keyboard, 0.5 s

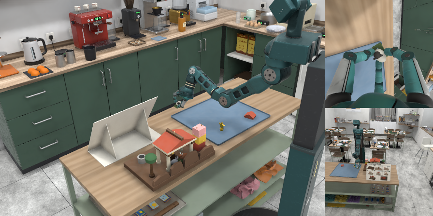R 65 955 1758, -39 84 39, 5 -40 92, 27, tips 0 -20 152, 20 11 152, -19 11 152. Base. Camera 1111, -2 49 87, 100 4 0

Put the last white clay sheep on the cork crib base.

> a38 f10 s113 k17 e8 l5 x15
